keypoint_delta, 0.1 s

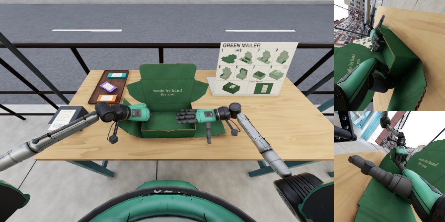R 128 554 312, -48 87 3, -87 -48 -5, 96, tips 123 22 43, 32 149 89, 5 153 102, -17 145 97, -42 124 84. L -112 505 339, -1 85 53, -100 0 -2, 3, tips 15 -37 125, 24 -55 126, 6 -54 126, -10 -43 56, -22 -41 51. Base. Head 0 49. Camera 553, 0 80 60, 100 0 0

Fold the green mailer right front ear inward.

R500511500501500493501501496t500501501i493495508m500500500r500501499l504503497 L501454483487499500512499501t500508500i500491500m500491500r500501501l500501502
